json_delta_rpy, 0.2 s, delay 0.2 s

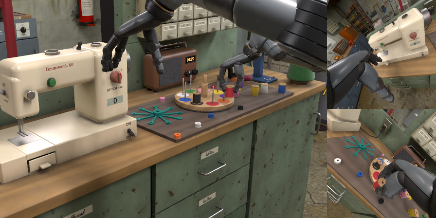R 500 -188 107, 0 -1 -100, 100 -9 0, 22, tips 17 28 123, 25 67 125, 6 66 124, -13 41 57. L 528 356 295, 0 0 -100, -98 -21 0, 96, tips 17 13 122, 29 -106 123, 6 -107 125, -18 -107 121. Camera -10 1158 538, 47 -81 -34, -86 -50 1

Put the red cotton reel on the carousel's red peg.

{"right": {"position": {"x": 26.0, "y": -4.0, "z": 5.8}, "rotation": {"roll": 0.1, "pitch": 0.1, "yaw": -4.3}, "grip": 0.07, "ring": {"ring_x": -0.1, "ring_y": 2.0, "ring_z": -0.9}}}
